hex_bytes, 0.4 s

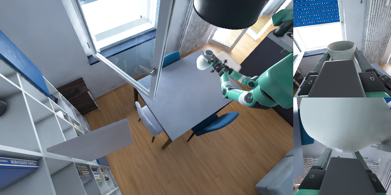R 636 1088 1007, -69 6 72, -4 -100 4, 59. L 587 997 971, -41 4 91, 91 2 41, 70. Base. Camera 2310, 4 89 45, 100 -4 0

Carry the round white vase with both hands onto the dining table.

8107FE8008008008004337F97FE8048008008003C1800800800
